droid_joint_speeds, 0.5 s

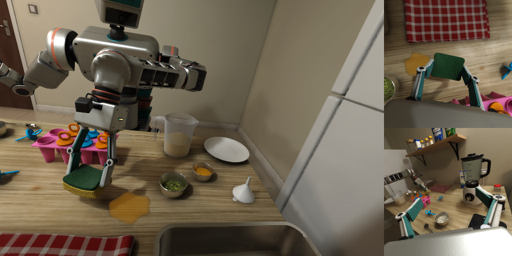R joints 9 43 68 126 -92 84 -51, 488 -494 288, 84 53 -7, 54 -84 3, 144. L joints 115 17 -84 65 104 -90 -124, 839 107 82, 38 -13 -92, -32 -95 1, 79. Torso joints 127. Camera 1195 282 404, -89 15 -43, 9 98 15

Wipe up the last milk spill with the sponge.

[0.00, 0.00, 0.00, 0.00, 0.00, 0.00, 0.00, 0.00, -0.12, 0.01, -0.01, 0.00, -0.12, 0.13, -0.07, 0.47, 0.000]
